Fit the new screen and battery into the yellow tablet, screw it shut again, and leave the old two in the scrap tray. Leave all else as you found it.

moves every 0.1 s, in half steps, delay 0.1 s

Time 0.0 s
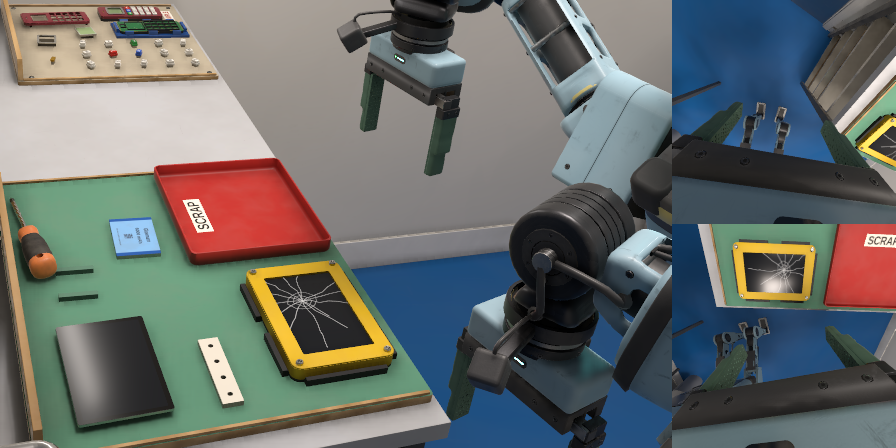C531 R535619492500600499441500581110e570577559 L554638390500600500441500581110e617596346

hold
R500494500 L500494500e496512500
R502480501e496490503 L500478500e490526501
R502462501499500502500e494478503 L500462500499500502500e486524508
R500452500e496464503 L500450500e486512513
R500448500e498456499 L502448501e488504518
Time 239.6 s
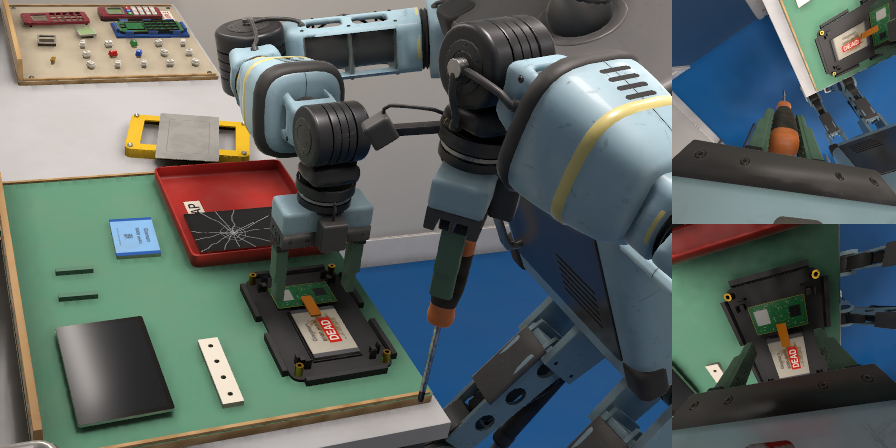C531 R514666481502600499594499535074e487620554 L541618424499600500533500594029e589580365

R500510500500500500461
R500510500
R500512500
R500514500
R500514500
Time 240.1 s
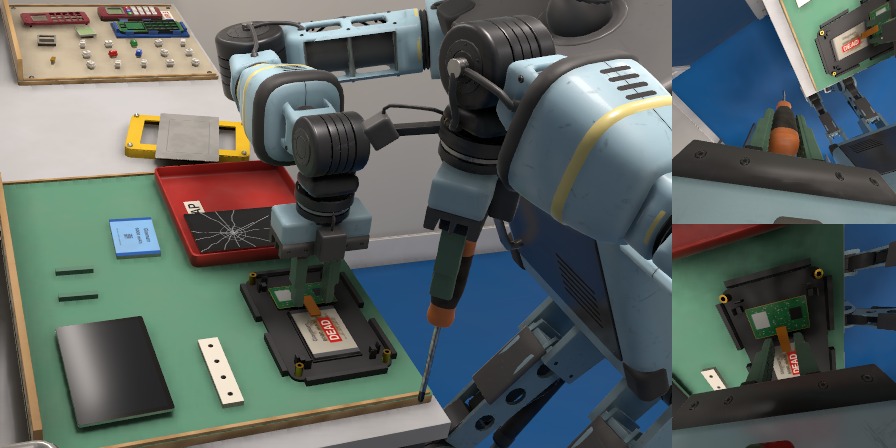C531 R514669481501600500594499535028e487622554 L541618424499600500533500594029e589580365

R502512501
R502510501
hold
hold
R500504500500500500472
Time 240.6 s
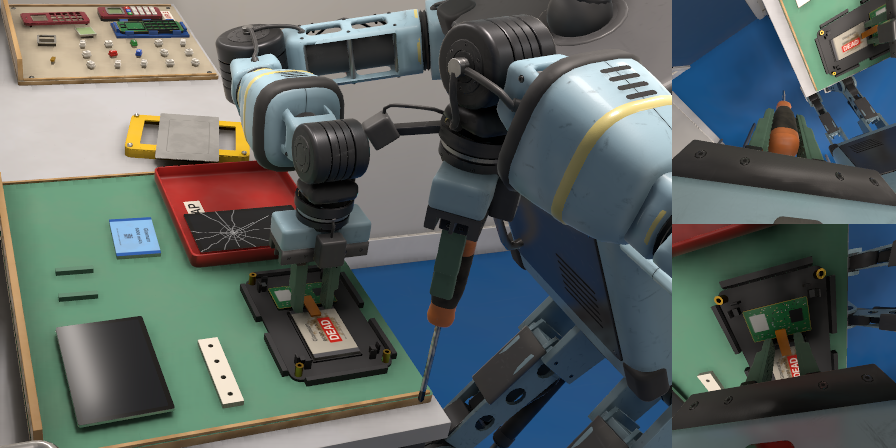C531 R514671481501600499594499535028e487623554 L541618424499600500533500594029e589580365

hold
R502504501501500498500
hold
R502504501503500499500
R502502501508500502500
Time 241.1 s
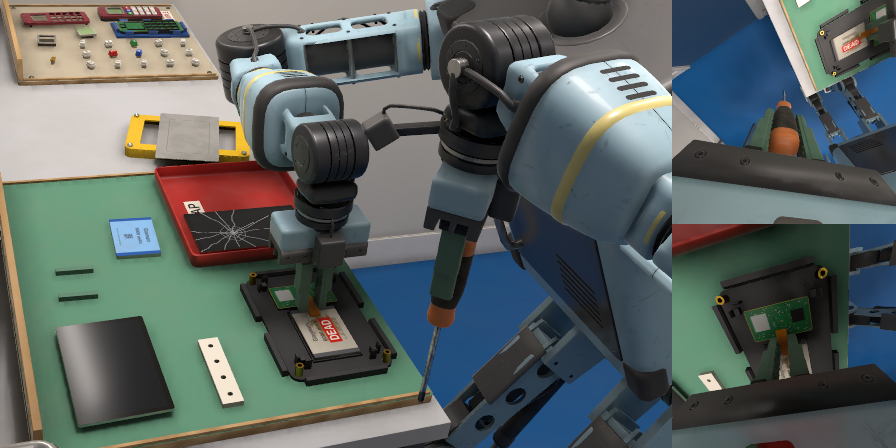C531 R514672481501600499594499535013e487623554 L541618424499600500533500594029e589580365

R502502501514500503500e500488475
R502502501516500504500
R500502500513498505500
R500502500513498505500e500480470
R500502500513500505500
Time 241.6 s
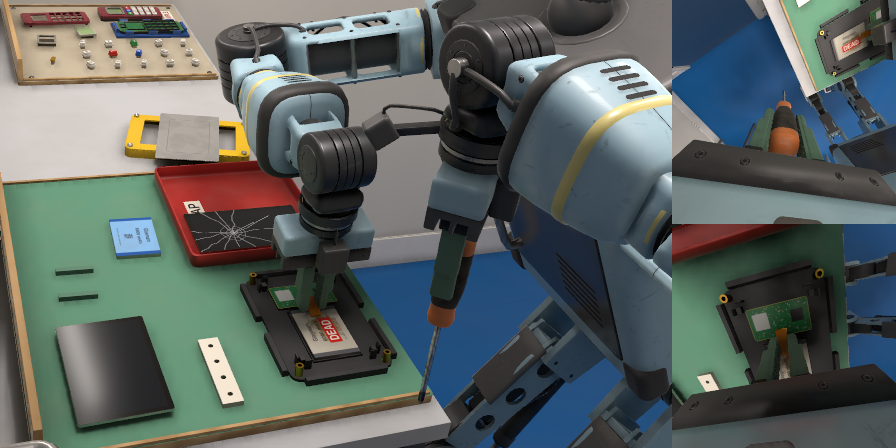C531 R514671481497599510594499535013e487621548 L541618424499600500533500594029e589580365

R502502501513500505500e502472467
R500500500510500503500
R500494500e499474490
R500490500495500497500e495470509
R500486500483500493500e492476532
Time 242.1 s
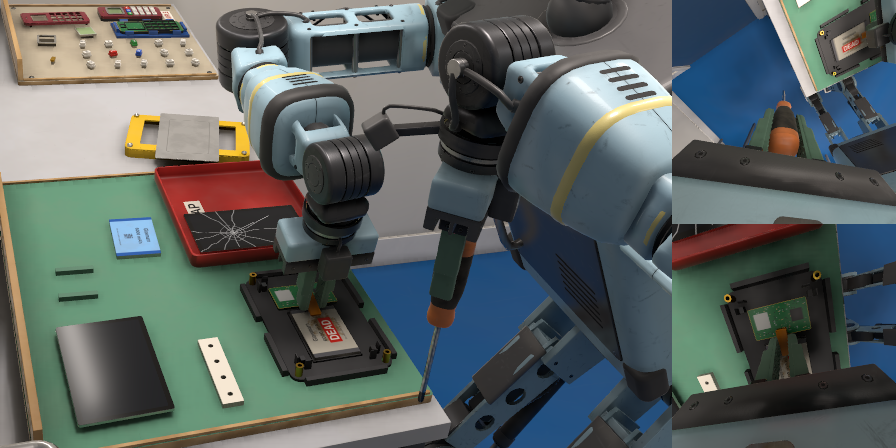C531 R514670481495598518594499535013e487614542 L541618424499600500533500594029e589580365

R501488503477500492500
R501488503475500491500
R500490500481500492500
R498496499491500495500
hold
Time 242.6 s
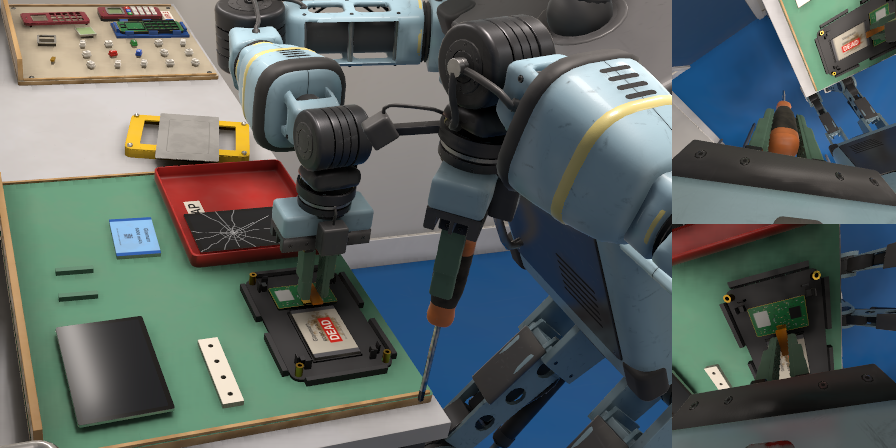C531 R514667481501600500594499535013e485612553 L541618424499600500533500594029e589580365

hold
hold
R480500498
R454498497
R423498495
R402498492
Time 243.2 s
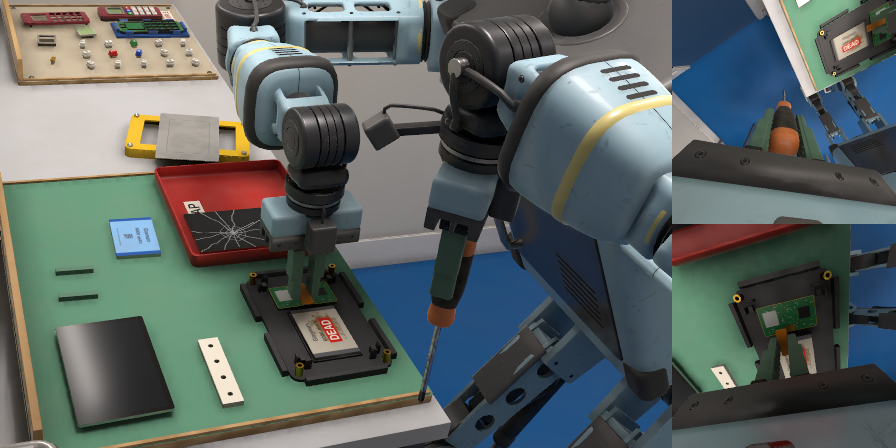C531 R509667481502600499594499535013e485612555 L541618424499600500533500594029e589580365

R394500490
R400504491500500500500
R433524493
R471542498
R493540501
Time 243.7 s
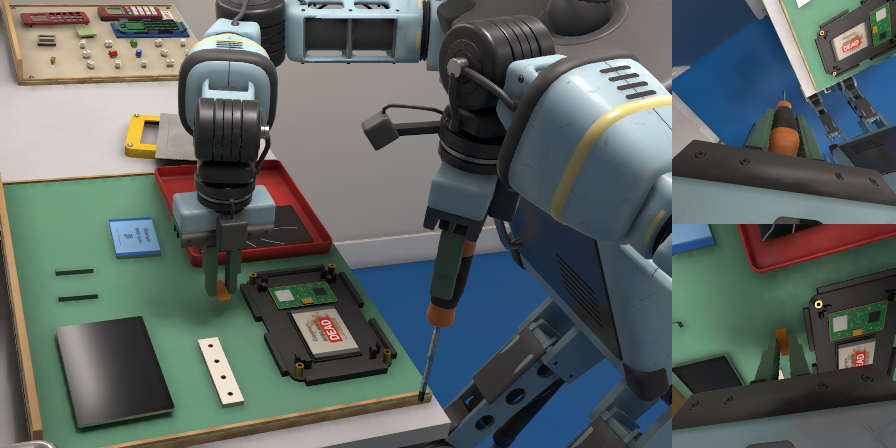C531 R485668479502600499594498535014e485612557 L541618424499600500533500594029e589580365

R500524500
R501512498
hold
hold
R502504501501500498513
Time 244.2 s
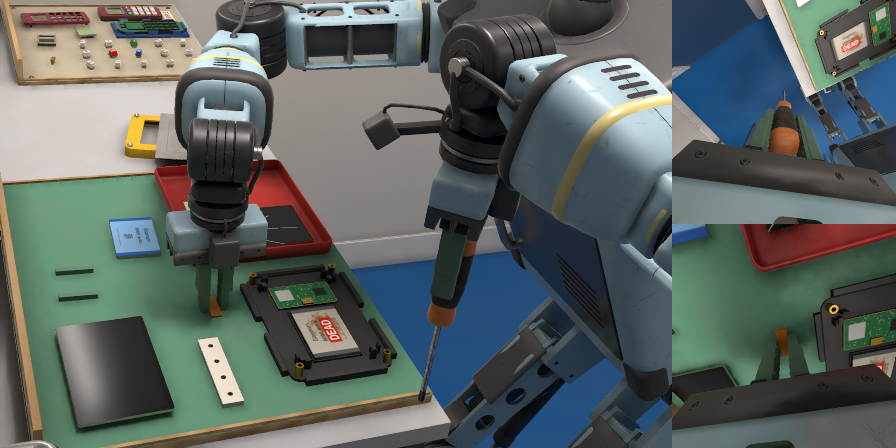C531 R483674479501600499594499535013e486615556 L541618424499600500533500594029e589580365

R502502501
R500500500
R498500499
R498490499
R500476500
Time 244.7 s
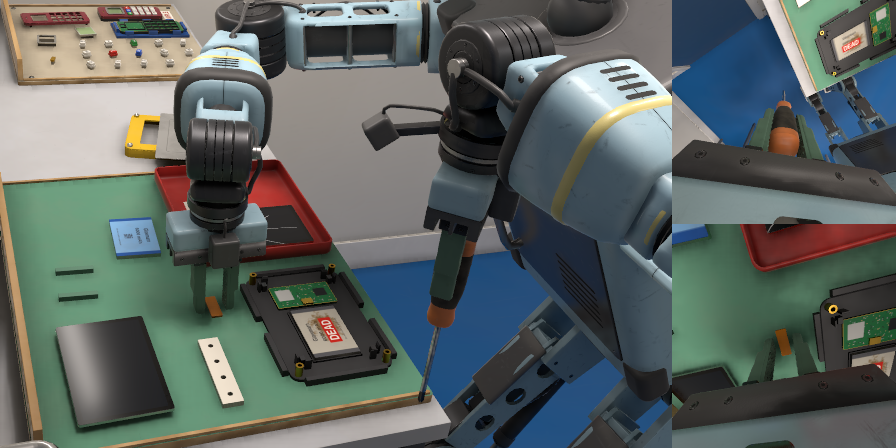C531 R483673479502600500594498535026e486615556 L541618424499600500533500594029e589580365

R503458499
R511446497e496466498
R541458488
R574480481
R592496477
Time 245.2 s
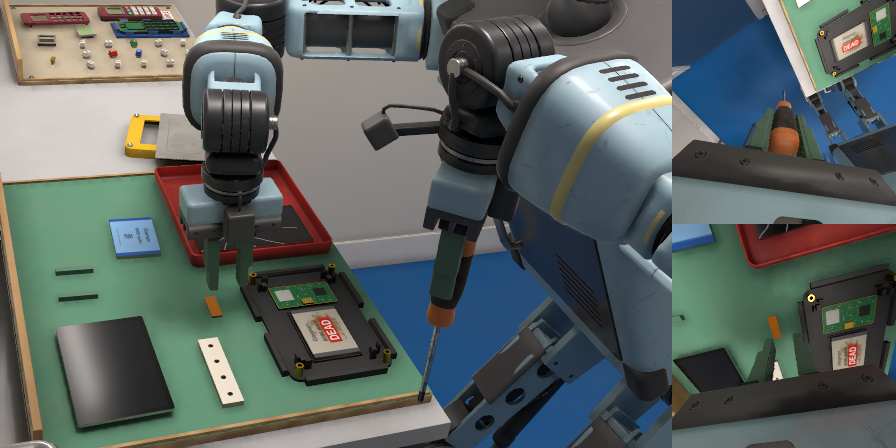C531 R487664478502600499594498535026e485609555 L541618424499600500533500594029e589580365

R598504476499500502500
R595508477
R585506478
R566504484
R545504488
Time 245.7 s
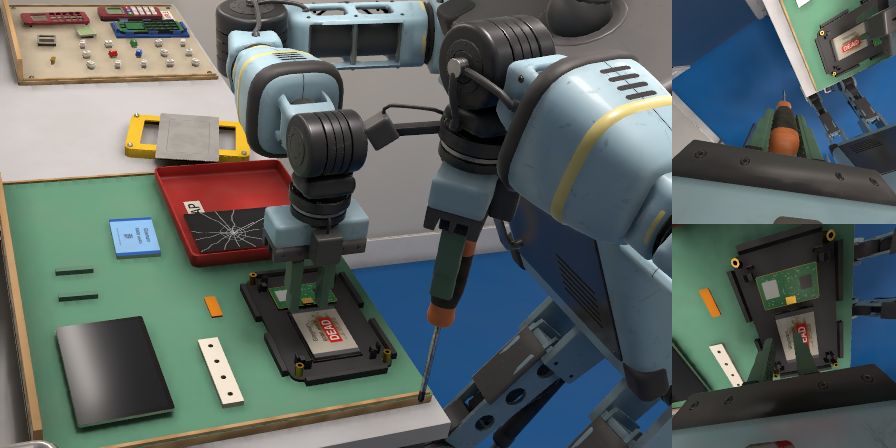C531 R514664471501600499594499535026e486611545 L541618424499600500533500594029e589580365

R523504495
hold
hold
hold
R500510500500500500540
R500520500500500500540
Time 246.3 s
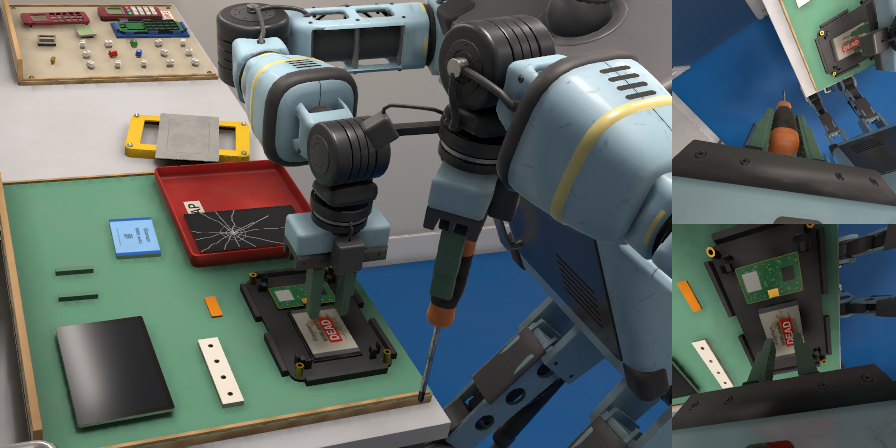C531 R518665470501600499594499535026e487611541 L541618424499600500533500594029e589580365

R502524501500500500535
R502522501
R500520500
R500518500
R500514500
